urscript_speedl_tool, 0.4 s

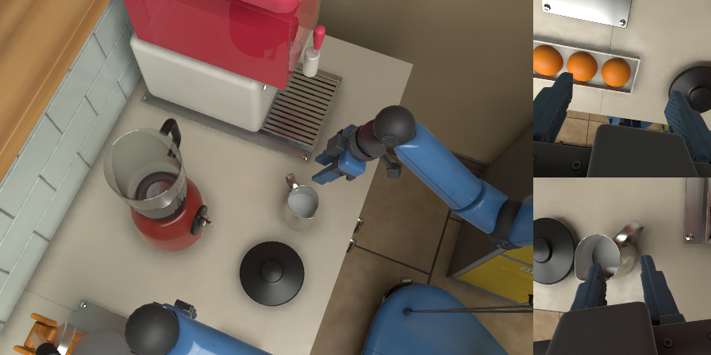R 120 1106 421, -51 86 -4, 19 16 97, 37. L -158 1035 67, 0 100 0, 37 0 93, 94. Camera 1288, 0 94 34, 100 0 0

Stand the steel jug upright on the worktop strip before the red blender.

speedl(in_tool([-0.034, 0.061, 0.046, 0.26, 0.23, -0.64]), a=5) # right
rq_move(155) # right
speedl(in_tool([0.000, 0.000, 0.000, 0.00, 0.00, 0.00]), a=5) # left
rq_move(0) # left
